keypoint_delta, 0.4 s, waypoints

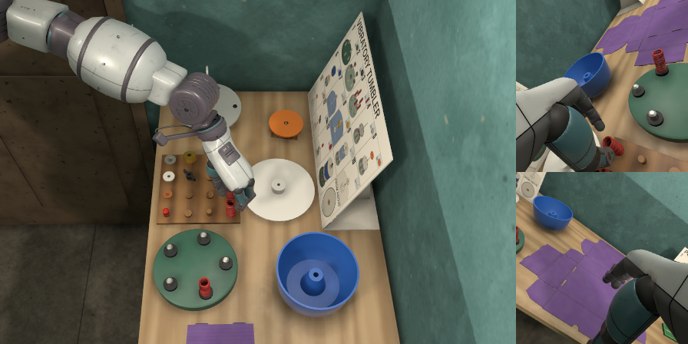R -202 891 94, 0 100 -1, 100 0 8, 119, tips 21 -14 152, 30 130 154, 6 130 154. L -25 1013 605, 1 100 1, -73 0 68, 17, tips 22 -32 153, 23 -84 155, 8 -55 93. Base. Camera 1098, 3 83 55, 100 -3 0

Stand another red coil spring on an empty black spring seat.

R500500500t500500500i500500500m500500500 L499525502506500496500499503t500500500i500501500m500500500 B500500500
